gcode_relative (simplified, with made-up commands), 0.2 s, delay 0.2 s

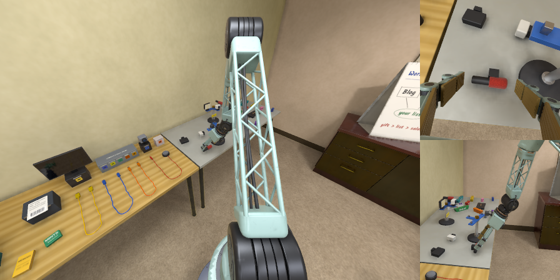R 704 -470 64, 52 0 -85, -2 -100 -2, 123. Camera 42 150 812, 57 -55 -61, -69 -72 0

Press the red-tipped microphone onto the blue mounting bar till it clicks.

G91 G1 X4.4 Y0.1 Z-9.8 A-0.2 B-0.2 C0.2 S122.7
